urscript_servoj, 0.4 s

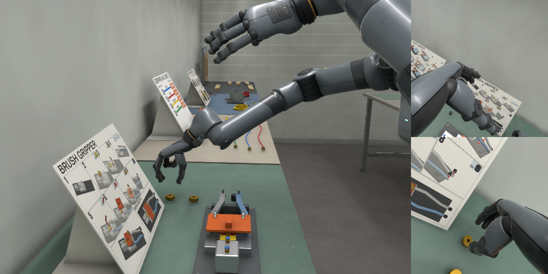R joints 53 62 -73 78 41 -41 66, 714 -365 77, 7 -3 -100, 97 -23 7, 41, tips 17 18 124, 26 75 125, 6 76 125, -13 40 67. L joints 77 57 -33 119 -127 89 -54, 540 2 500, 49 -68 -55, -80 -60 4, 96, tips 17 13 122, 29 -106 123, 6 -107 125, -18 -107 121. Torso joints 686. Base. Camera 599 853 505, 0 -97 -23, -100 0 0
servoj([0.9187, 1.0846, -1.2729, 1.3660, 0.7142, -0.7128, 1.1549]) # right
rq_move(147) # right
set_thumb([0.017, 0.018, 0.124]) # right
set_index([0.026, 0.075, 0.125]) # right
set_middle([0.006, 0.076, 0.125]) # right
set_ring([-0.013, 0.040, 0.067]) # right
servoj([1.3357, 0.9985, -0.5828, 2.0744, -2.2184, 1.5481, -0.9445]) # left
rq_move(0) # left
set_thumb([0.017, 0.013, 0.122]) # left
set_index([0.029, -0.106, 0.123]) # left
set_middle([0.006, -0.107, 0.125]) # left
set_ring([-0.018, -0.107, 0.121]) # left
set_torso([0.686])
set_base([0.000, 0.000, 0.0000])

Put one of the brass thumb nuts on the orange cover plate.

servoj([0.9493, 1.0055, -1.2981, 1.2308, 0.8577, -0.7166, 1.0274]) # right
set_middle([0.006, 0.075, 0.124]) # right
set_ring([-0.013, 0.040, 0.066]) # right
set_base([0.000, 0.000, -0.0002])
